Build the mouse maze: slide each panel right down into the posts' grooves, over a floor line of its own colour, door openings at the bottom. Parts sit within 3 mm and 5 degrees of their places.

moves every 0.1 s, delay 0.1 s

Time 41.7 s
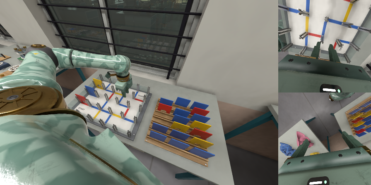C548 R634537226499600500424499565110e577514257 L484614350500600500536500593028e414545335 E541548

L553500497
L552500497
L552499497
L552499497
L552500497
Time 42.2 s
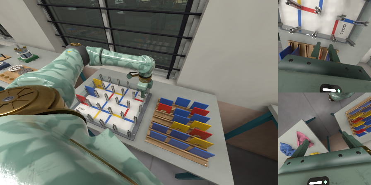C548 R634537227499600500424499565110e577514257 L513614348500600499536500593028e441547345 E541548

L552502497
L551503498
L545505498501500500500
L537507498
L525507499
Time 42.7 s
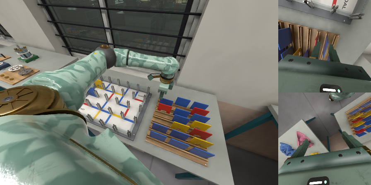C548 R634537227499600500424499565110e577514257 L540616347500600499536501593028e468550345 E541548

L515505500
L507502500
hold
hold
hold
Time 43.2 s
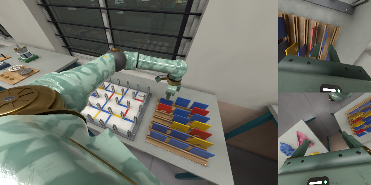C548 R634537227499600500424499565110e577514257 L548618346500600500536500593028e476552343 E541548

hold
hold
L499500500
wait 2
L500499500
hold
L500501500
L500508499
L500517498500500500492
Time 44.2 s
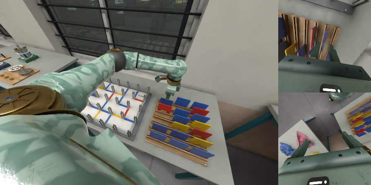C548 R634537227499600500424499565110e577514257 L548619347500600500536500593028e476552343 E541548

L500525499
L500527500500500500486
L500522499
L499514499
L499506500
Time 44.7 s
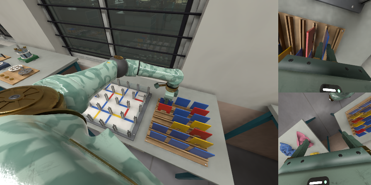C548 R634537226499600500424499565110e577514257 L548631346500600499536501593014e478558341 E541548

L500502500
hold
L500500499500501500486
hold
hold
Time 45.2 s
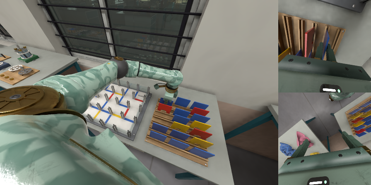C548 R634537227499600500424499565110e577514257 L548632346500600500537500593003e478560341 E541548

hold
L500498500
L500493500
L500485500
L499474500
L499465500e496477506
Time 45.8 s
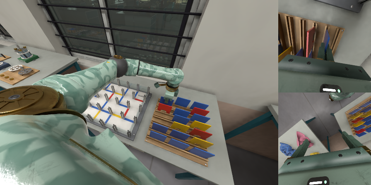C548 R634537227499600500424499565110e577514257 L548628346500600500537500593003e477558341 E541548

L500459500500499500500
L499456500
L494458502500497500500
L489464505500493500500
L479472510499488500500
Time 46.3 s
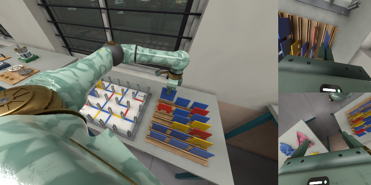C548 R634537227499600500424499565110e577514257 L546606347501600500534500594003e474545344 E541548

L470479515499484501500
L460489519500482501500
L454496522500483500500
L450499524500483500500
L450500524500482501500
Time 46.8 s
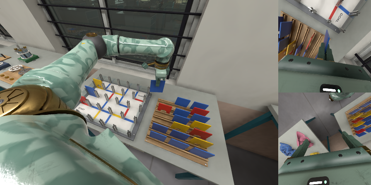C548 R634537227499600500424499565110e577514257 L527599357501600500505500600003e458539347 E541548

L450500524500482501500
L451499524500482500500
L451499524500483500500
L451500524500483501500
L450500524500482501500
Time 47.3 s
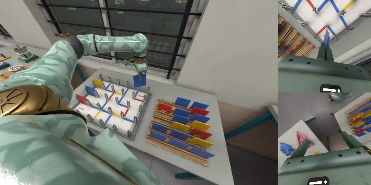C548 R634537227499600500424499565110e578514257 L501599370501600500472501596003e435539344 E541548

L451499523500482500500
L451499523500483500500
L450499524500483501500
L451499524501483501500
L451500524501482501500
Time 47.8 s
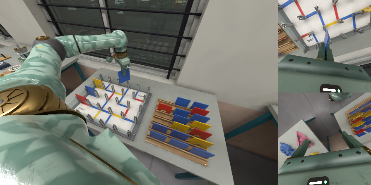C548 R634537227499600500424499565110e578514257 L474599383501600499442501581003e419539338 E541548

L451500524500482501500
L451499524500483500500
L451499524501483500500
L452499523501483501500
L458499520501483501500
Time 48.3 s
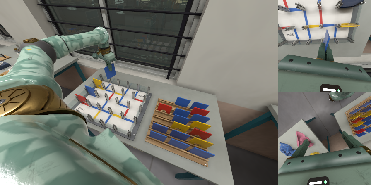C548 R634537227499600500424499565110e578514257 L447599397501600499419501558003e412540334 E541548

L466500517501483501500
L476500512501486501500
L485499507500491501500
L493499503500495500500
hold
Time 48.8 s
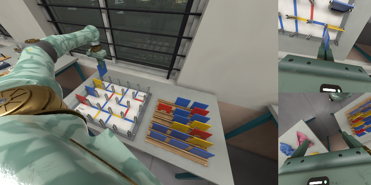C548 R634537227499600500424499565110e578514257 L433599404500600499407500537003e412540334 E541548

hold
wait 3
L501499500
hold
hold
hold
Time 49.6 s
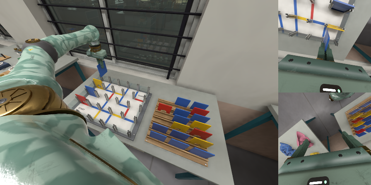C548 R634537227499600500424499565110e578514257 L433599404500600500407500536003e413540334 E541548

L500504497
L501509496500500499500
L500515497e498500498
L500521498500501499500e500501499
L500522499
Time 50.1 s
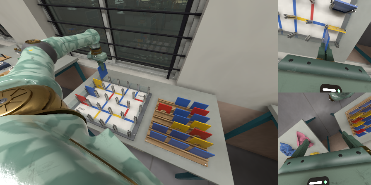C548 R634537227499600500424499565110e578514257 L434604403501600500407501536003e412541334 E541548

L499522499
L499521499
L500521499
L500525500
L500529500
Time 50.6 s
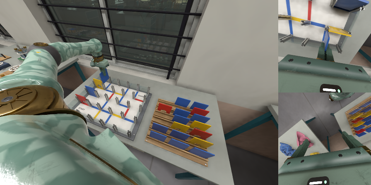C548 R634537227499600500424499565110e578514257 L434617403502600500407502537003e414543335 E541548

L500529499
L500526499
L500520499
L500513500
L500506500
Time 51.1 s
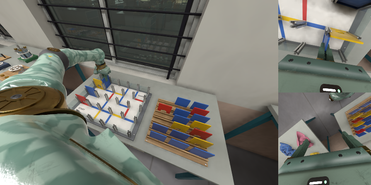C548 R634537227499600500424499565110e578514257 L434631403501600500407501537003e418549337 E541548

hold
hold
hold
L500501499500500500525
hold
hold
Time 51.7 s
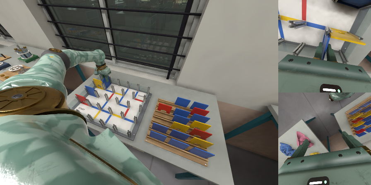C548 R634537227499600500424499565110e578514257 L434632403501600500407501536027e419549337 E541548

hold
L500493500
L500484500
L500475500
L500468500
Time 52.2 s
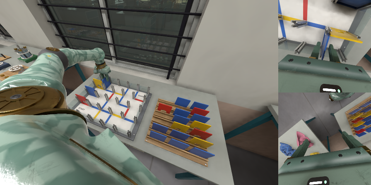C548 R634537227499600500424499565110e578514257 L434627403501600500407501536028e417548337 E541548

L502468497500502500500
L506474493500504500500
L512483487500508500500
L519493480500513500500
L527498472500516500500
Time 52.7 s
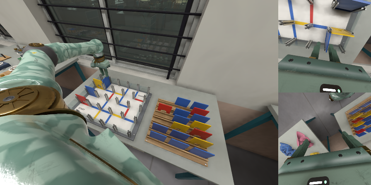C548 R634537227499600500424499565110e578514257 L437615399501600500411501545028e411543333 E541548

L534500465499516500500
L538500462499516499500
L539500460499516499500
L538500460500516499500
L539500460499516500500
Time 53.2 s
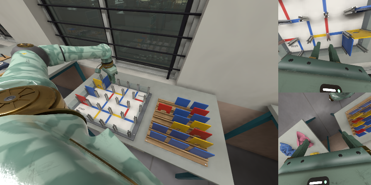C548 R634537227499600500424499565110e578514257 L456614380501600500428501569028e406542330 E541548

L539500460499516500500e506498506
L539500460499516499500
L539499460499517499500
L539500460499517500500
L538500461500516500500
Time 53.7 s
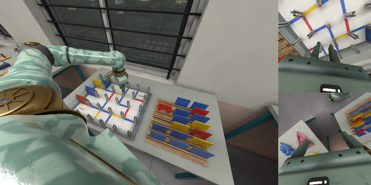C548 R634537227499600500424499565110e578514257 L477614359501600500453501588028e409542332 E541548

L538500461500516500500
L539500460499516500500
L538500460499516499500e535502516
L538499460500516499500e539500516
L538499461500516500500
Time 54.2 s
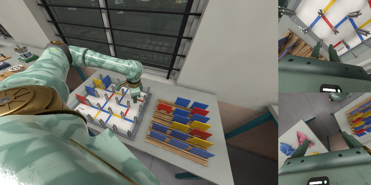C548 R634537227499600500424499565110e578514257 L497615337501600500481500598028e424544340 E541548

L538500461499516500500
L538499461499516499500
L538500461500516499500
L538501461500516500500
L536503464500516500500
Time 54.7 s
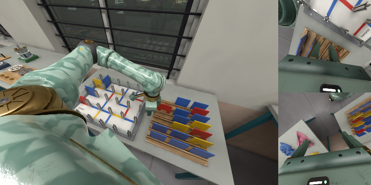C548 R634537226499600500424499565110e578514257 L518614316500600500511500599028e450545347 E541548

L530505469500516500500
L522506476499514499500
L515504484499511499500
L508502491500507499500
hold
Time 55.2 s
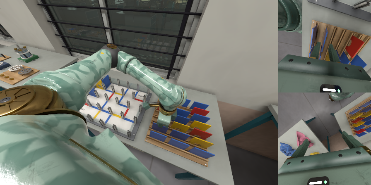C548 R634537226499600500424499565110e577514257 L531617303500600499536500593028e472548344 E541548

hold
hold
L500500500
L500501500
L499509500
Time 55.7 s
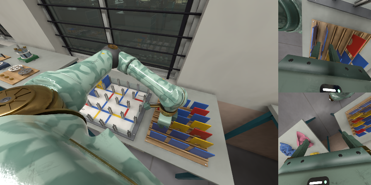C548 R634537226499600500424499565110e577514257 L531617302501600500537500593028e473549344 E541548

L498519501500500501492
L499527501
L500528500500500500486
L499523499
L499516499
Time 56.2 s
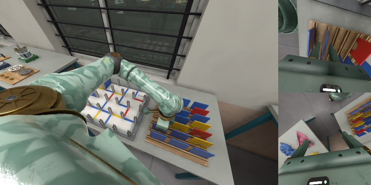C548 R634537226499600500424499565110e577514257 L531629303500600499536501593028e473555343 E541548

L499508500
L500502500
hold
L500499499500500500486
hold
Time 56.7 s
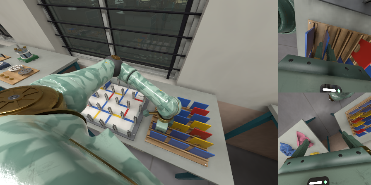C548 R634537226499600500424499565110e577514257 L531632303500600500536500593003e473559342 E541548

L500498500
L500493500
L500486500
L500475500
L500465500
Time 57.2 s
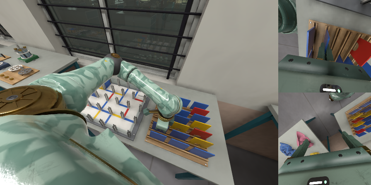C548 R634537226499600500424499565110e577514257 L531626303500600500537500593003e473554343 E541548

L499458500
L499456501
L496459503
L491464508
L483472515
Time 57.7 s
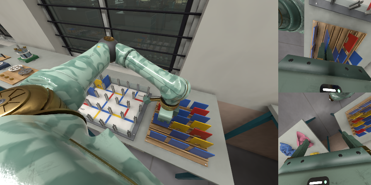C548 R634537226499600500424499565110e577514257 L530606304500600500537500593003e472542345 E541548

L476479522
L469489529
L463496534
L460500535
L460500536
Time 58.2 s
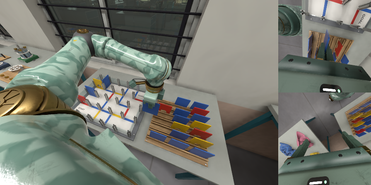C548 R634537226499600500424499565110e577513257 L514599318501600499537501593003e451536347 E541548

L460500536
L460500536
L460500537
L461500537
L460500537
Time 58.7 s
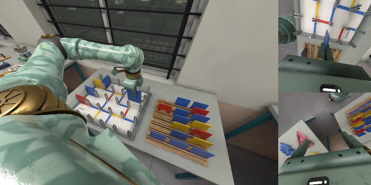C548 R634537226499600500424499565110e578513257 L493599338501600499537501593003e423538340 E541548

L460500536
L460500536
L461500536
L461500536
L461499536
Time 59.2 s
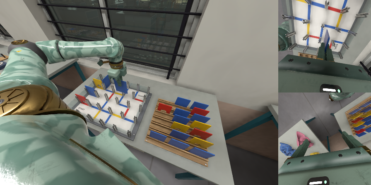C548 R634537226499600500424499565110e578514257 L472599358501600499537500593003e406539330 E541548

L461499536
L461500537
L461500537
L462499536
L467499531
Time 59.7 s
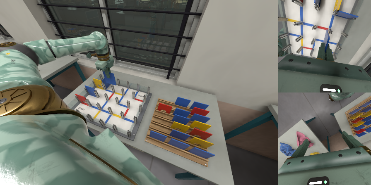C548 R634537226499600500424499565110e578513257 L451599378501600499537500593003e401539325 E541548

L473499526
L481499518
L488499511
L495499505
hold
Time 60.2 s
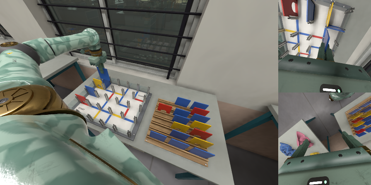C548 R634537226499600500424499565110e578513257 L439599388501600500537500593003e402540326 E541548

L501499500501500500500
hold
hold
L501504498
L502510498
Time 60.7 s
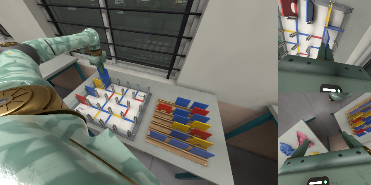C548 R634537226499600500424499565110e578514257 L439599388501600501537499593003e402540326 E541548

L501516498
L500521499
L500522500
L500521500
L500521500
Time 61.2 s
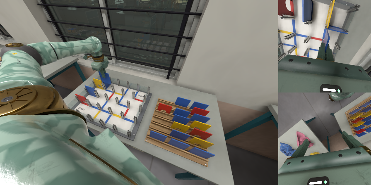C548 R634537226499600500424499565110e578514257 L440609388501600501537499593003e402541326 E541548

L499522500
L499525499
L500529499
L500529499
L499527499e507503506
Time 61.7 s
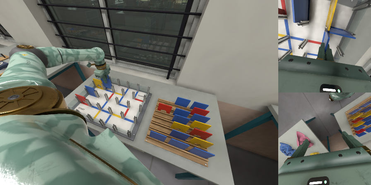C548 R634537226499600500424499565110e578514257 L440623388501600501536499593003e405543328 E541548

L499520499
L500512499
L500506499
hold
hold
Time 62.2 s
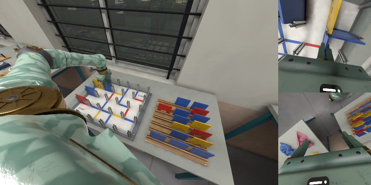C548 R634537226499600500424499565110e577514257 L440631388501600501536499593003e407544331 E541548

L499501499500500500525
hold
L500500500
hold
L500493500
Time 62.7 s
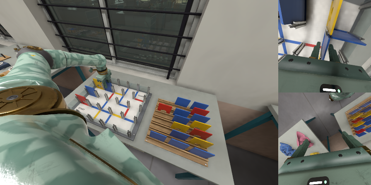C548 R634537226499600500424499565110e578514257 L440631388501600501536499593028e407545331 E541548

L500484500
L500475500
L500469499
L502469497
L506474494
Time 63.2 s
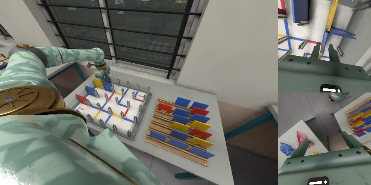C548 R634537226499600500424499565110e578514257 L440620388501600501536499593028e405543328 E541548

L513483487
L519493479
L526499470
L533500463
L537499459
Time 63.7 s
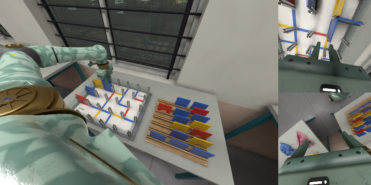C548 R634537226499600500424499565110e578514257 L450614377501600501536499593028e401541325 E541548

L538500458
L537500459
L537500459
L538500458
L538500458e517501515
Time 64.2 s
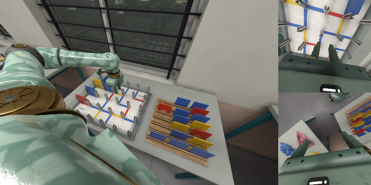C548 R634537226499600500424499565110e578514257 L470614355500600501536499593028e403542327 E541548

L538499458e524500518
L538499458
L537500459
L537500459
L537499458
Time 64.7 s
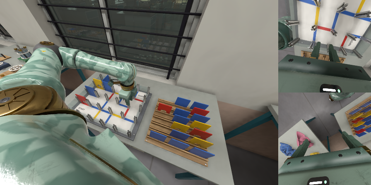C548 R634537227499600500424499565110e578514257 L490615333500600501536499593028e417543337 E541548

L537499458
L537500459
L537500460499500499500
L537500459
L537501459
